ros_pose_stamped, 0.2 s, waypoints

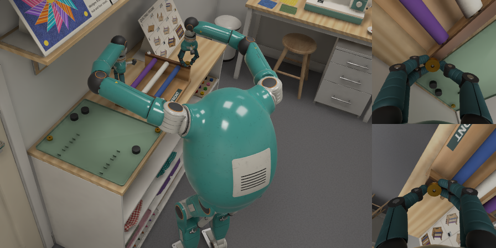R 593 -104 141, 0 -1 -100, 19 98 -1, 20, tips 0 -20 146, 12 16 147, -12 18 147. L 547 289 139, -1 1 -100, -100 7 1, 15, tips 0 17 145, 12 -17 147, -12 -15 146. Base. Camera -943 758 1403, 62 -36 -70, -43 -90 8
right_pose: {position: {x: 0.5930, y: -0.1044, z: 0.1410}, orientation: {x: -0.094, y: -0.996, z: 0.003, w: 0.001}}
right_gripper: {position: 0.0202}
right_thumb: {thumb_x: 0.0000, thumb_y: -0.0201, thumb_z: 0.1455}
right_index: {index_x: 0.0115, index_y: 0.0161, index_z: 0.1470}
right_middle: {middle_x: -0.0115, middle_y: 0.0183, middle_z: 0.1466}
left_pose: {position: {x: 0.5469, y: 0.2893, z: 0.1393}, orientation: {x: 0.681, y: -0.732, z: -0.005, w: 0.001}}
left_gripper: {position: 0.0155}
left_thumb: {thumb_x: 0.0000, thumb_y: 0.0166, thumb_z: 0.1448}
left_index: {index_x: 0.0115, index_y: -0.0174, index_z: 0.1469}
left_middle: {middle_x: -0.0115, middle_y: -0.0145, middle_z: 0.1461}
base: {forward: 0.0000, left: 0.0000, turn_left: 0.000}

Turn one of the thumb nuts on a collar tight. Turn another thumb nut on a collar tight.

right_pose: {position: {x: 0.5956, y: -0.1048, z: 0.1422}, orientation: {x: 0.290, y: -0.957, z: 0.003, w: -0.001}}
right_gripper: {position: 0.0333}
right_thumb: {thumb_x: 0.0000, thumb_y: -0.0268, thumb_z: 0.1447}
right_index: {index_x: 0.0115, index_y: 0.0263, index_z: 0.1461}
right_middle: {middle_x: -0.0115, middle_y: 0.0234, middle_z: 0.1466}
left_pose: {position: {x: 0.5470, y: 0.2866, z: 0.1415}, orientation: {x: 0.676, y: -0.737, z: -0.003, w: -0.001}}
left_gripper: {position: 0.0009}
left_thumb: {thumb_x: 0.0000, thumb_y: -0.0074, thumb_z: 0.1329}
left_index: {index_x: 0.0115, index_y: 0.0030, index_z: 0.1384}
left_middle: {middle_x: -0.0115, middle_y: 0.0029, middle_z: 0.1381}
base: {forward: 0.0001, left: 0.0000, turn_left: 0.000}
